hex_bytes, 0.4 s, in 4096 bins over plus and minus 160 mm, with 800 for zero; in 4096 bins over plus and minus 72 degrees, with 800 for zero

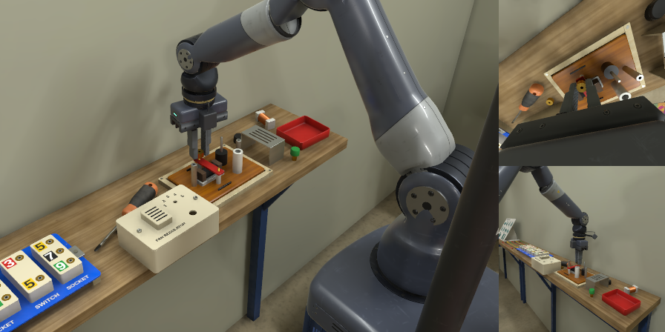R -80 647 980, -1 100 0, 82 1 57, 17. Base. Camera 720, 2 57 82, 100 -4 0

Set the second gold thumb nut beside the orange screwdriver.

7FD7EE78F7FF7FF81BFFF800800800
